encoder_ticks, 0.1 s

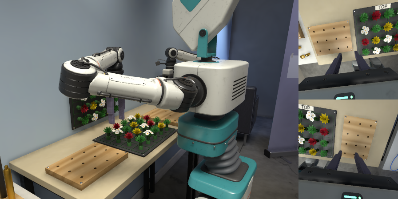R joints 94 61 -76 112 99 -105 47, 409 -283 170, 1 1 -100, 10 -99 0, 53. L joints 113 60 -93 126 110 -97 72, 343 236 182, 0 0 -100, 9 -100 0, 53. Torso joints 364. Base. Camera -281 837 489, 58 -77 -25, -80 -60 0
3118,2738,1185,3323,3171,851,2582,53,3337,2735,994,3477,3298,941,2863,53,364,0,0,2048

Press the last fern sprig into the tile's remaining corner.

3118,2738,1185,3323,3170,852,2581,53,3344,2790,968,3453,3273,927,2783,53,364,0,0,2048
